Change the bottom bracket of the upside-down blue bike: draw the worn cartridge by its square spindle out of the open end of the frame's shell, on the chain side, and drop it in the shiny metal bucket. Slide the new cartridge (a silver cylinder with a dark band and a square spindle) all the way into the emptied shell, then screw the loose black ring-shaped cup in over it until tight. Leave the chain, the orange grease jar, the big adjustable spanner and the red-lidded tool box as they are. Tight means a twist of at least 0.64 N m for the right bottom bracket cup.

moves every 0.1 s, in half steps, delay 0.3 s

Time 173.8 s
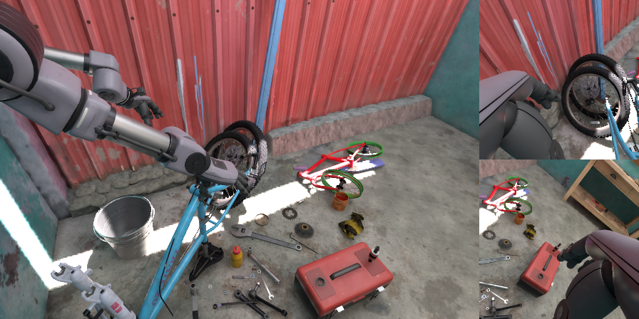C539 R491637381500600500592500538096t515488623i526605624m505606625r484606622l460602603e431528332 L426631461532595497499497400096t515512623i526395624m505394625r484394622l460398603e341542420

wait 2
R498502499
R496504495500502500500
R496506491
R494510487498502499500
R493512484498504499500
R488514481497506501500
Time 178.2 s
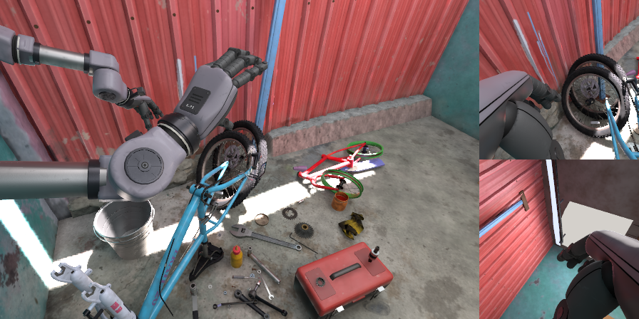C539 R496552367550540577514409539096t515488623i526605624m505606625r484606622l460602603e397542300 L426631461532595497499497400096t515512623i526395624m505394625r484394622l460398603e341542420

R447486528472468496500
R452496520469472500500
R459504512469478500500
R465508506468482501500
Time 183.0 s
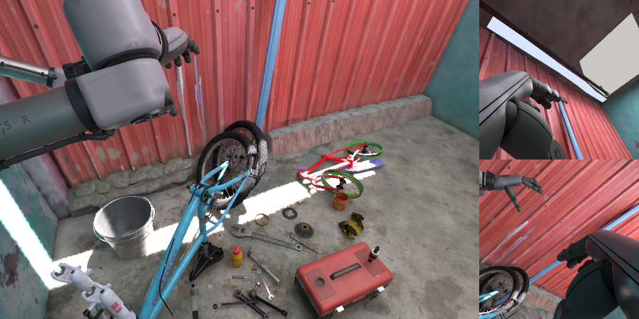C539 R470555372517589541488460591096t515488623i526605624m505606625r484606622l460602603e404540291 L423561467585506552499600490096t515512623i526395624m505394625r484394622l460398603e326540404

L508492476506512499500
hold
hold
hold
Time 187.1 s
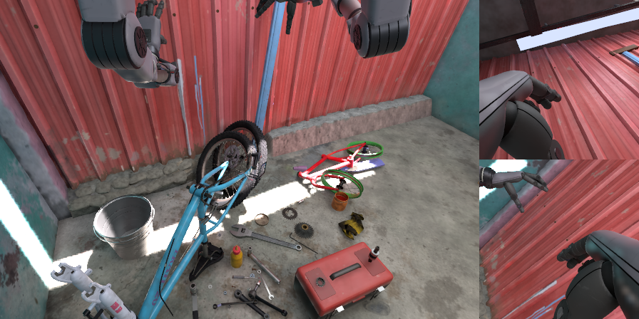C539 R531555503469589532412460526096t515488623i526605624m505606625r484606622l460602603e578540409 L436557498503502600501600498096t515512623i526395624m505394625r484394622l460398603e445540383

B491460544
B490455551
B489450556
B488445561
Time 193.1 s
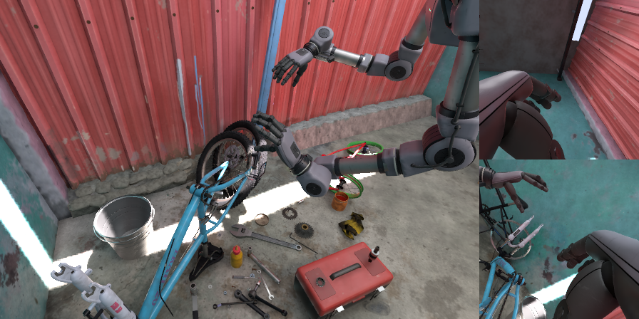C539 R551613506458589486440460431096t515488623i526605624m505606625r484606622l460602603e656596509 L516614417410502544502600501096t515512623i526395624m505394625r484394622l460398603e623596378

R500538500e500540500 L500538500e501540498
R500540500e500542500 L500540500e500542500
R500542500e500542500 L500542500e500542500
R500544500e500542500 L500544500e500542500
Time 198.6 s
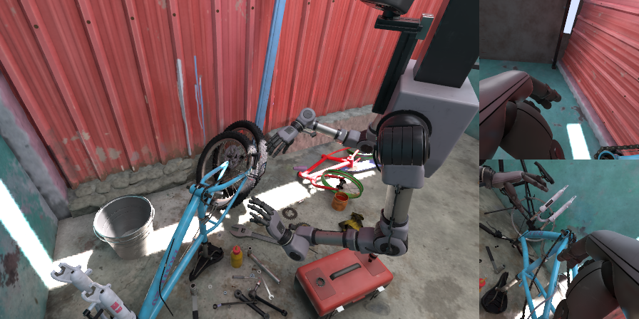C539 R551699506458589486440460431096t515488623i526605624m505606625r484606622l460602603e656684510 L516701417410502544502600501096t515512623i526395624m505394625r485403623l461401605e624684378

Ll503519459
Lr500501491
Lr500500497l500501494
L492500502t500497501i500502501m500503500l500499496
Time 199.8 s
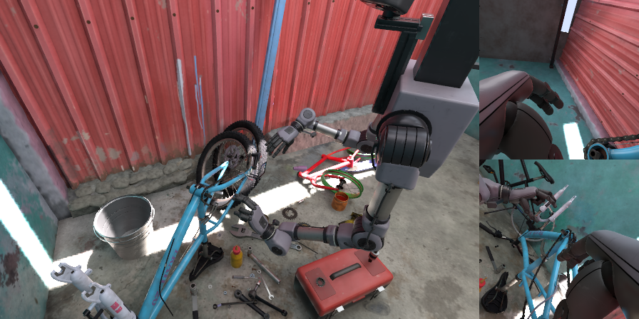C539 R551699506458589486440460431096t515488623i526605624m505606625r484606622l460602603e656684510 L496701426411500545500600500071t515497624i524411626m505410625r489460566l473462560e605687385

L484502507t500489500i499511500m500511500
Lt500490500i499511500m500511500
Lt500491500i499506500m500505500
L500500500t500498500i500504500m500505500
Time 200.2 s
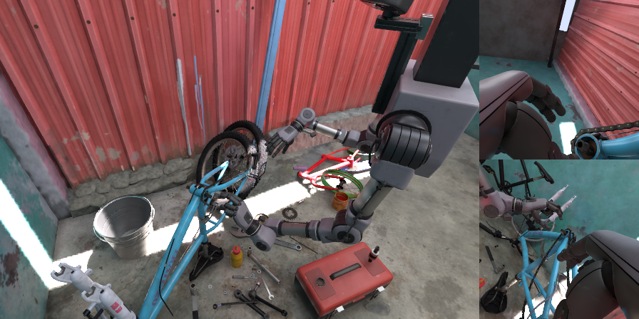C539 R550699506458589486440460431096t515488623i526605624m505606625r484606622l460602603e656684510 L487702430411500546500600501044t515483624i523424626m505424625r489460566l473462560e594686390

Lt500497500
Lt500496499i500504499m500503499
Lt500501500i500501500m500501500
Lt500501500
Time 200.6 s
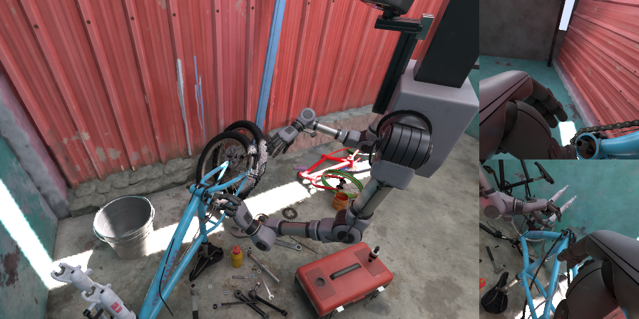C539 R551699506458589486440460431096t515488623i526605624m505606625r484606622l460602603e656684510 L487702430411500546500600500031t515477624i522431626m505430625r489460566l473462560e595686390

L499500502503500499500t500492498i500504499m500504499r500500499l500500499
L495500504509500496500t500498500i500499500m500500501r500500501l500500499
L492500505518500490500i500499500m500499500r500500501l500501500
L489500507525500487500r500500501l500500501
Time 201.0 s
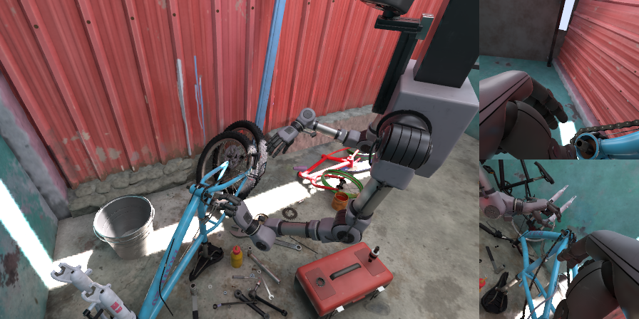C539 R551699506458589486440460431096t515488623i526605624m505606625r484606622l460602603e656684510 L487702430411500546501600501026t515474624i522433625m505433625r489460566l473462559e594686390

L487500509528498485500t500502501
L486500508531498484500
L486500508531500484500
L486500508531500484500
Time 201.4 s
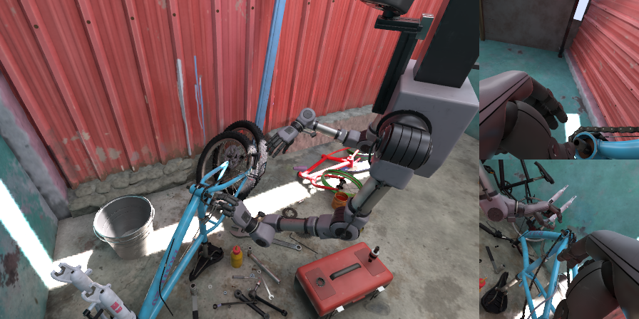C539 R551699506458589486440460431096t515488623i526605624m505606625r484606622l460602603e656684510 L485702431411500546508598516026t515473624i522432625m505432625r489460567l473463560e594686393

L486500508531500484500
L485500509532500482500
L485500509528498485500
L481498512522498488500
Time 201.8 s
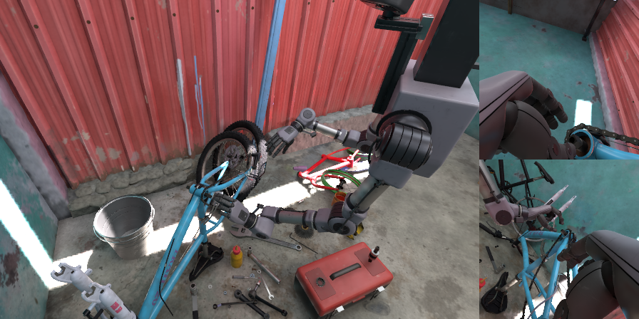C539 R551699506458589486440460431096t515488623i526605624m505606625r484606622l460602603e656684510 L481702433411499546521589541027t515474625i522432625m505432625r489460567l473462560e594685399

L476498511515500491500
L478500509508500495500
L481500507
L487500506
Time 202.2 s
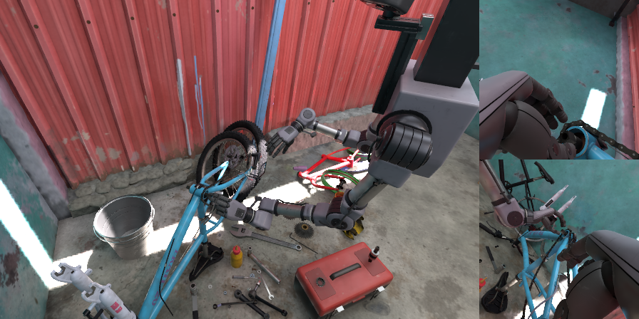C539 R551699506458589486440460431096t515488623i526605624m505606625r484606622l460602603e656684510 L477702435411500545528578556027t515474625i522432625m505432625r489460567l473462560e592684403

L492500505
hold
hold
hold
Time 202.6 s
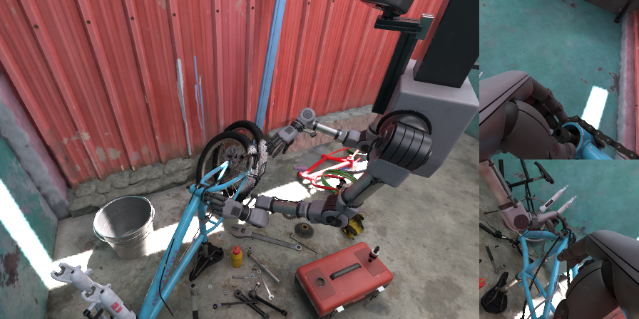C539 R551699506458589486440460431096t515488623i526605624m505606625r484606622l460602603e656684510 L474701437411500545529577557027t515474625i522432625m505432625r489460567l473462560e589684405

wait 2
Lt500496500i500503500m500502500
Lt500494500i500505500m500505500
Lt500494500
Lt500495500i500505500m500505500
Lt500495500i500505500m500505500
Lt500495500i500505500m500505500
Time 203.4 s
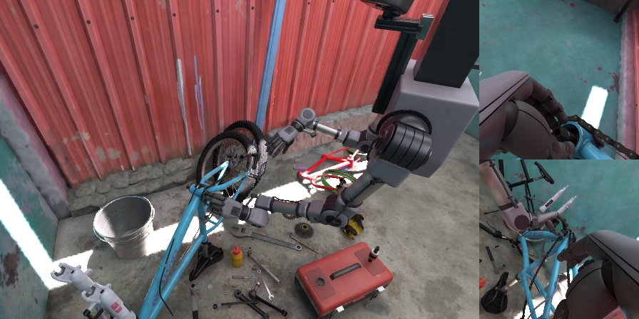C539 R551699506458589486440460431096t515488623i526605624m505606625r484606622l460602603e656684510 L474702437411500545529577557020t515470625i522436625m505435625r489460567l473462560e589684405

Lt500500499i499505500m500505500
Li499505500m500500499
Lt500494498i500502499m500502499
Lt501486497i500503498m500504498r500500498l500500498
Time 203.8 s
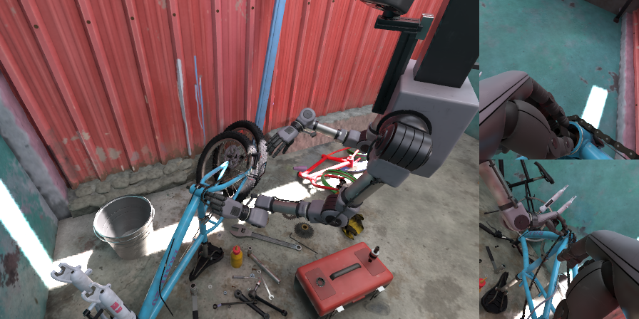C539 R551699506458589486440460431096t515488623i526605624m505606625r484606622l460602603e656684510 L474702437411500545529577557011t515466625i521441626m505440626r489460567l473462560e589684404

Lt501483496i500504498m500506498r500500497
Lt502485496i500506498l500500497
Lt502487496m500507497r500500497
Li499507497r500500497l500500498
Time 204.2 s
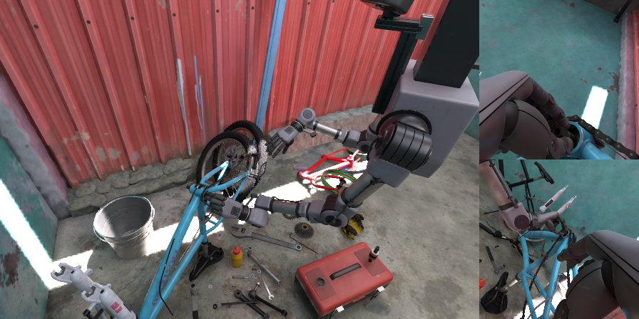C539 R551699506458589486440460431096t515488623i526605624m505606625r484606622l460602603e656684510 L474702437411500545529577557009t515465624i521442625m505441625r489460566l473462559e589684405

Lt502487496l500500498
Lt502486495r500500497l500500498
Li499507498m500507497l500500498
L500500500496500502500t502485495r500499497l500499498
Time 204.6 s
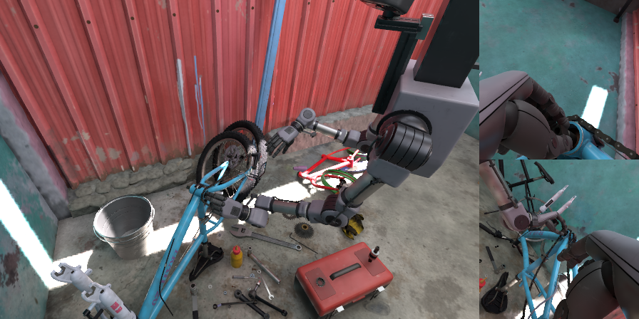C539 R551699506458589486440460431096t515488623i526605624m505606625r484606622l460602603e656684510 L474702437411500545529577557008t515465625i521442625m505441625r489460561l473462556e589684405

L503498499483500508500i499508497r500499497l500499498
L504496498473500514500m500508496l500499498
L506498494472500515500r500499498l500499498
L508500495472500515500t502484495
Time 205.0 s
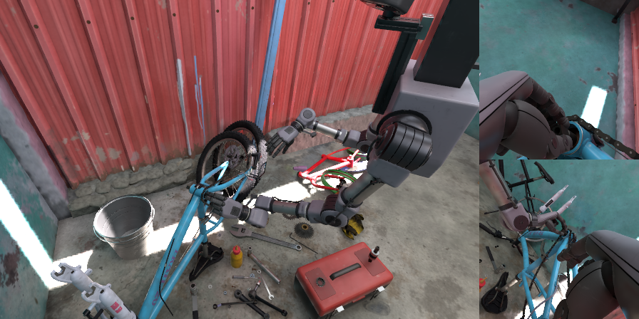C539 R551699506458589486440460431096t515488623i526605624m505606625r484606622l460602603e656684510 L474702437411500545527581552008t515464624i521442625m505441625r488459558l473462553e588684404

L507500497469500516500
L505498496469500516500t502483494i499508497r500499499l500499499
L505498496470500517500
L507500497474502515500i499509497r500499500
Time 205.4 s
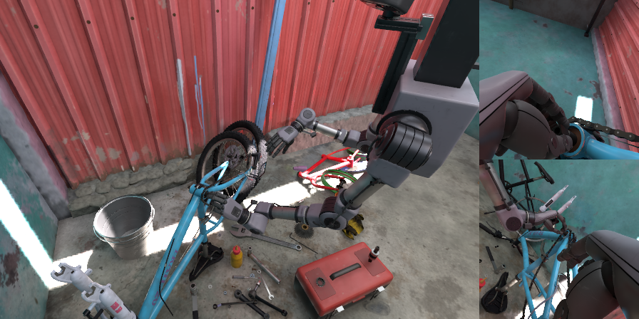C539 R551699506458589486440460431096t515488623i526605624m505606625r484606622l460602603e656684510 L476701436411500545516593532008t515465624i521442625m505441625r488458556l472461551e586684401

L507500497t502483494m500508496
L507502497496500502500
L504506498
L501506498
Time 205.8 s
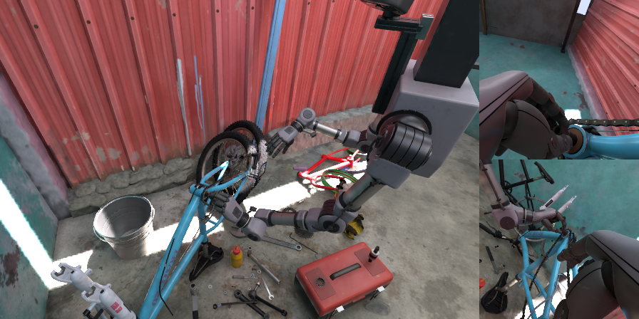C539 R551699506458589486440460431096t515488623i526605624m505606625r484606622l460602603e656684510 L477701435411500545508599515008t515464624i521442625m505441625r488457556l472460551e585684398

hold
L501502498
hold
hold
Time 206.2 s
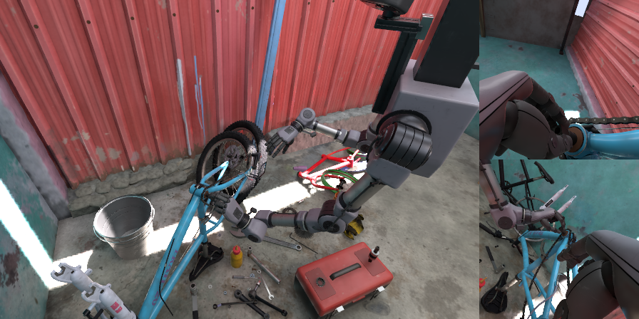C539 R551699506458589486440460431096t515488623i526605624m505606625r484606622l460602603e656684510 L477702435411500545507599515007t515464624i521442625m505442624r488457556l472460551e585684398

L502504501
hold
L503506499
L501506498
L501506498t501485495i499512496
L502508501
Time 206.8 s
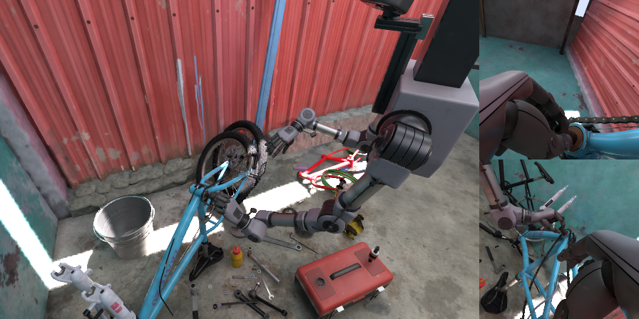C539 R551699506458589486440460431096t515488623i526605624m505606625r484606622l460602603e656684510 L477702435411499545507599515006t515463624i522441626m505442624r488457556l472460551e584684398

L502508501
L503508499
Lt501488496m500508497
L507506497
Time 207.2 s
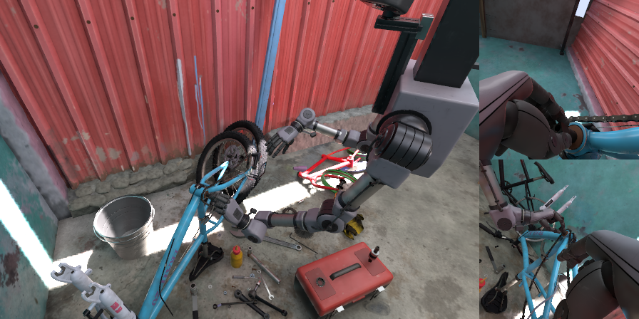C539 R551699506458589486440460431096t515488623i526605624m505606625r484606622l460602603e656684510 L477703435411499545507599515006t515461624i522439626m505442624r488457556l472460551e584684399

L508504498
L509504496i499515494
hold
hold
hold
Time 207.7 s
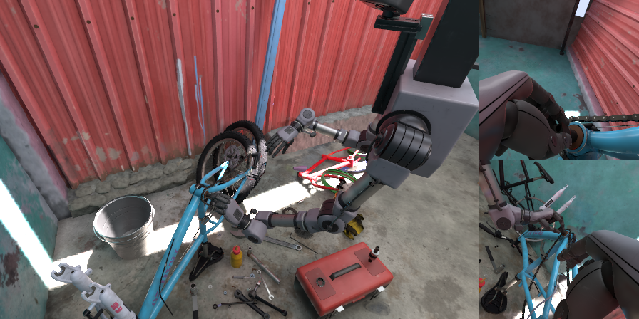C539 R550699506458589486440460431096t515488623i526605624m505606625r484606622l460602603e656684510 L478703435411499545507599515006t515462624i522439626m505442625r488457556l472460551e584684398

L506502499
L507498497
L509496496
L509496496t503485495i499512496m500506497
L507496497
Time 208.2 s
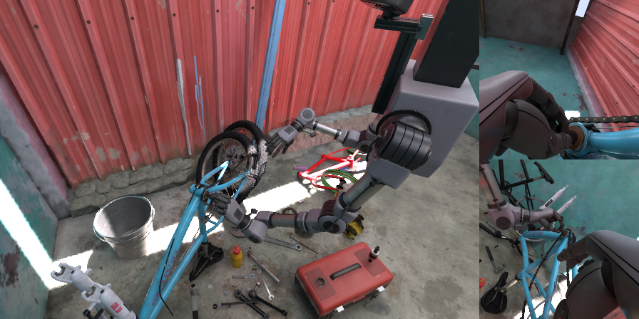C539 R550699506458589486440460431096t515488623i526605624m505606625r484606622l460602603e656684510 L478703434411499545507599515006t515463624i522441625m505443624r488457556l472460551e586684398

L507496497
hold
hold
L501498498
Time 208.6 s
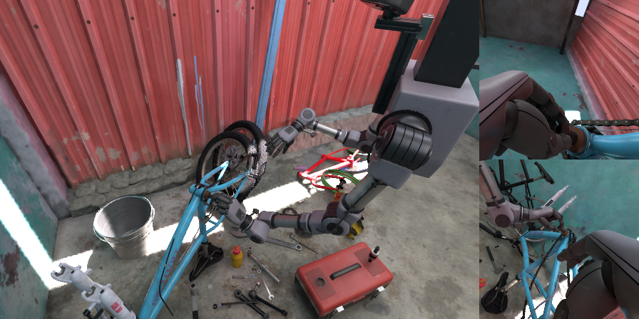C539 R551699506458589486440460431096t515488623i526605624m505606625r484606622l460602603e656684510 L480702434411500545507599515006t514463625i521442625m505443624r488457556l472460551e588685396

hold
hold
Lt501492498i500506498m500503499
Lt500499500i500501500m500500501
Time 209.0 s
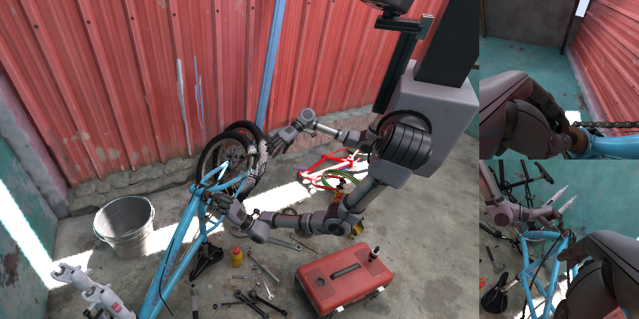C539 R551699506458589486440460431096t515488623i526605624m505606625r484606622l460602603e656684510 L481702433411500545507599515006t514463625i521442625m505444624r488457556l472460551e589685396

Lt500501500i500499500m500499500
Li500499500
Lt500500499i500499499m500498499
L499500502i500498500m500498500
Lt501504499i500495500m500494500
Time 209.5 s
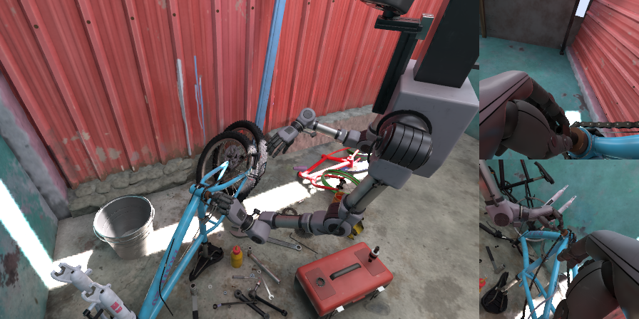C539 R551699506458589486440460431096t515488623i526605624m505606625r484606622l460602603e656684510 L481702433411500545507599515009t514466625i522441626m505443625r488457556l472460551e589685396

Lt501509500i501492501m500491501r500502504l500501504
Lt501513499i501490500m500488501r500503506l501503505
Lt500512500i501490500m500488501r500502507l501502506
Lt500510500i501489499m500488500r500501506l500501505
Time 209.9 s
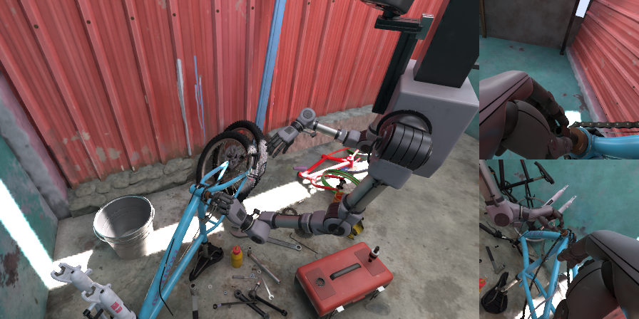C539 R551699506458589486440460431096t515488623i526605624m505606625r484606622l460602603e656684510 L481702433411500545507599515015t514468624i522437625m505439624r488457556l472460551e589685396

Lt500508500i501491500m500491500r500500504
Lt500505500m500495500l500500502
Li500498500r500500501
Lr500500501
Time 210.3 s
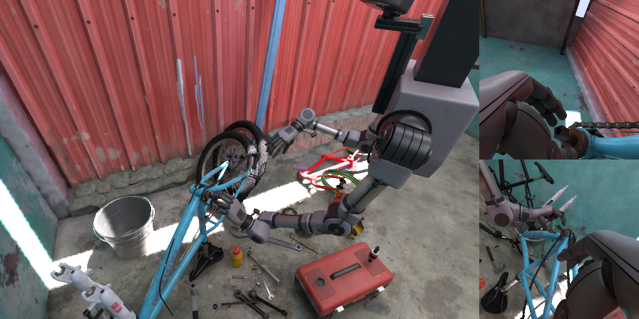C539 R551699506458589486440460431096t515488623i526605624m505606625r484606622l460602603e656684510 L480702433411500545507599515040t515481624i523426625m505426625r489460563l473462557e589685396

hold
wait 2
L496500502494500501500
L490500505490500505500
L484498507483500508500
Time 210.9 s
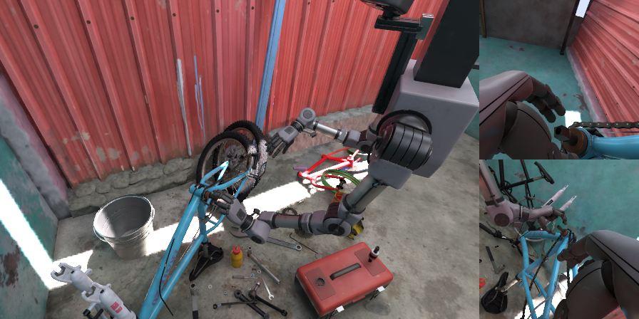C539 R551699506458589486440460431096t515488623i526605624m505606625r484606622l460602603e656684510 L481702433411500545507599515050t515486624i523421625m505421625r489460566l473462559e589685396

L481498507480502509500
L483500508486502508500
L485500509492500505500
L485500509
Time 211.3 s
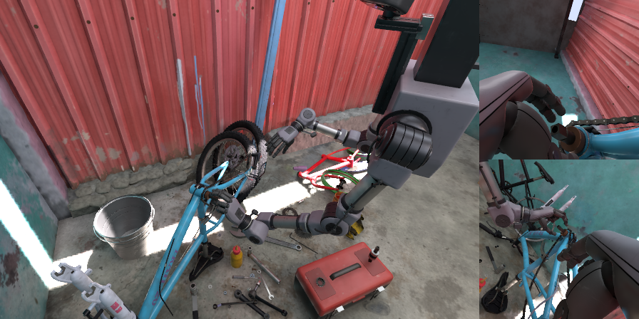C539 R551699506458589486440460431096t515488623i526605624m505606625r484606622l460602603e656684510 L478702435411500545503600505050t515486624i523421625m505421625r489460566l473462559e584684396

L486500508
L487500506
L491500504
L496500502
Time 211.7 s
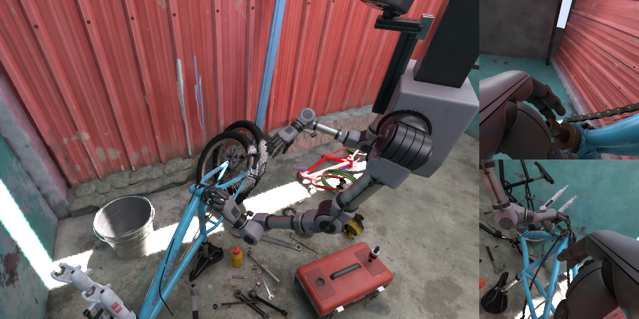C539 R551699506458589486440460431096t515488623i526605624m505606625r484606622l460602603e656684510 L475702436411500545500600500050t515486624i523421625m505421625r489460566l473462559e579683398

hold
hold
hold
hold
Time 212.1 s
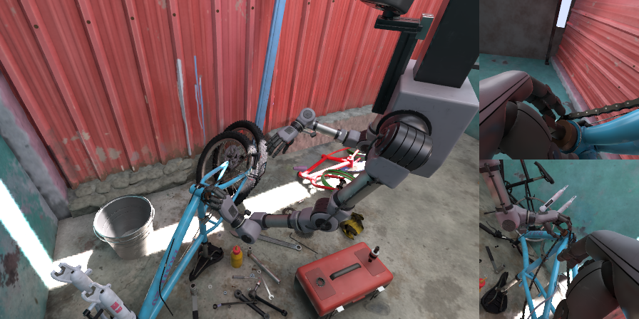C539 R551699506458589486440460431096t515488623i526605624m505606625r484606622l460602603e656684510 L473702437411500545500600500050t515486624i523421625m505421625r489460566l473462559e578682399

Lt500496500i500503500m500503500
Lt500495500i500505500m500505500
Lt500495500
Lt500496500i500505500m500505500
Lt500496500i500505500m500499500
Li500499500m500499500
Lt500497500i500499500
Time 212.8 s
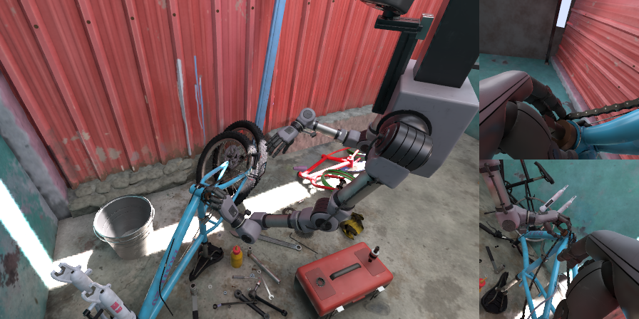C539 R551699506458589486440460431096t515488623i526605624m505606625r484606622l460602603e656684510 L473702437411500545500600500042t515481624i523425625m505424625r489460566l473462559e578682399

Lt500497500
Lt500496500
hold
Li500502500m500502500
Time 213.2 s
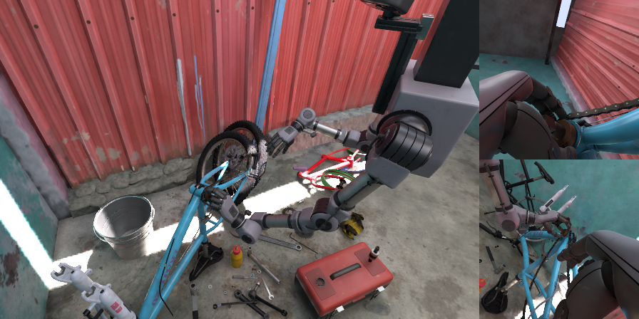C539 R551699506458589486440460431096t515488623i526605624m505606625r484606622l460602603e656684510 L473702437411500545500600500037t515477624i523426625m505423625r489460566l473462559e578682399

Lt501489497i500506499m500506498r500500498l500500499
Lt502479494i499511498m500511497r500500497l500500497
Lt503474491i499513497m500513496r500500497
Lr500500497
Lt503476492i499512497m500509498r500500497l500500498
Ll500500498
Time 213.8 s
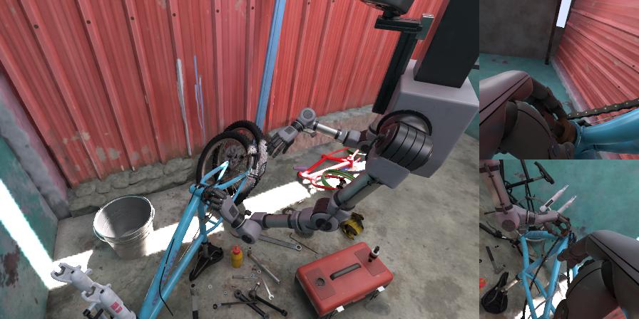C539 R551699506458589486440460431096t515488623i526605624m505606625r484606622l460602603e656684510 L473702437411500545500600500026t515471623i523430625m505430624r489460564l473462557e578682399

Lm500509497r500500497l500500498
Lt503475491l500499498
Lr500499497l500499498
hold
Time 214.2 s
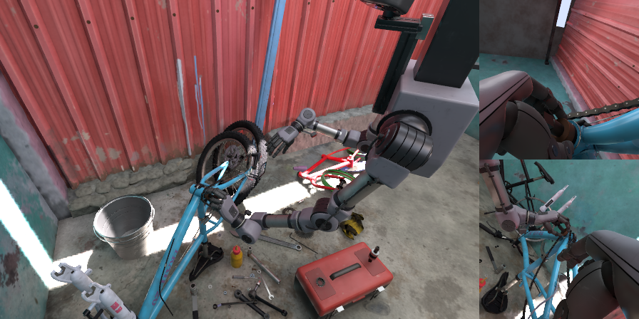C539 R551699506458589486440460431096t515488623i526605624m505606625r484606622l460602603e656684510 L473702437411500545500600500025t515471623i522432624m505431624r489460560l473462554e578682399

hold
Lm500509497r500499498l500499499
hold
L497496501
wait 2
L502496497
L509496494
L518498490
